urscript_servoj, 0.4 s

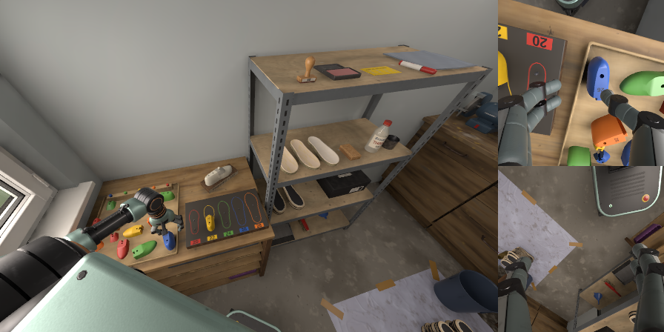R joints -45 8 131 0 -86 -75, 181 -279 938, 1 -10 -99, 15 98 -10, 126, tips 0 -75 146, 12 74 147, -12 74 147. L joints -22 51 100 49 -75 -36, 324 468 932, 0 0 -100, -72 70 0, 51, tips 0 34 145, 12 -33 147, -12 -34 146. Torso joints 917. Base. Camera 126 30 1680, 65 24 -72, 35 -94 0
servoj([-0.7850, 0.1473, 2.2950, 0.0049, -1.5049, -1.3175]) # right
rq_move(0) # right
set_thumb([0.000, -0.075, 0.146]) # right
set_index([0.012, 0.074, 0.147]) # right
set_middle([-0.012, 0.074, 0.147]) # right
servoj([-0.3762, 0.8920, 1.7436, 0.8503, -1.3033, -0.6314]) # left
rq_move(152) # left
set_thumb([0.000, 0.034, 0.145]) # left
set_index([0.012, -0.033, 0.147]) # left
set_middle([-0.012, -0.034, 0.146]) # left
set_torso([0.917])
set_base([0.000, 0.000, 0.0000])

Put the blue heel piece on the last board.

servoj([-0.7851, 0.1468, 2.2950, 0.0040, -1.5047, -1.3178]) # right
servoj([-0.4552, 0.9316, 1.6585, 0.9002, -1.1659, -0.6442]) # left
rq_move(151) # left
set_thumb([0.000, 0.035, 0.145]) # left
set_index([0.012, -0.034, 0.147]) # left
set_middle([-0.012, -0.034, 0.147]) # left
